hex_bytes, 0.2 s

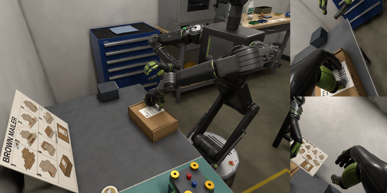R 8 525 994, -78 41 -47, -31 -91 -29, 30, tips 15 25 124, 21 69 126, 4 69 125, -13 70 122, -27 72 109. L 43 604 806, -2 100 -1, 61 0 -79, 37, tips 16 -21 125, 21 -72 125, 4 -73 125, -12 -73 122, -28 -75 109. Base. Camera 687, -2 56 83, 100 3 0

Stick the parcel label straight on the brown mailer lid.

800800800800800800AFE8008008008008008008008008008008008008008008008338007ED800800800969800800800800800800800800800800800800800800800800800800
